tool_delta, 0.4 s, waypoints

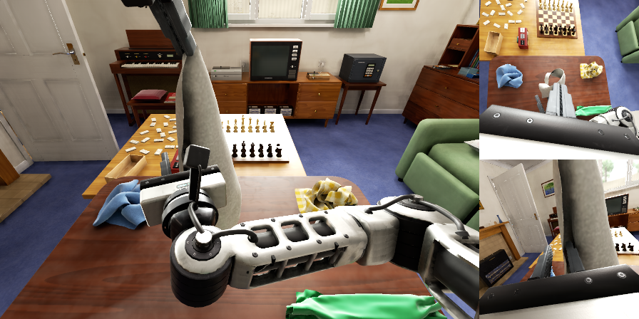R -112 218 321, -35 0 94, 94 0 35, 26. L -75 38 334, 17 84 52, 96 -4 -26, 2. Base. Head 0 34. Camera 1288, 0 57 82, 100 0 0

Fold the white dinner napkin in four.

R469496504500500500500 L500500500500499500501 B500500500
